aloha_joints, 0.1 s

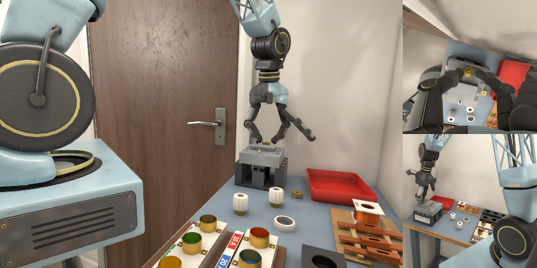R joints -6 19 0 119 9 34 44, 643 82 137, 14 10 -98, 70 -71 3, 25, tips 0 -26 176, 30 125 157, 0 23 178, -30 124 157. Torso joints 480. Camera 88 -397 264, 53 83 -17, 84 -54 0
[-0.100, 0.327, -0.002, 2.069, 0.157, 0.596, 0.762, 0.16, 0.000, -0.026, 0.176, 0.030, 0.125, 0.157, 0.000, 0.023, 0.178, -0.030, 0.124, 0.157, 0.480]

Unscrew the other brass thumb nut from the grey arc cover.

[-0.235, 0.341, -0.117, 2.039, 0.083, 0.649, 1.110, 0.16, 0.000, -0.025, 0.176, 0.030, 0.125, 0.156, 0.000, 0.023, 0.178, -0.030, 0.124, 0.157, 0.480]
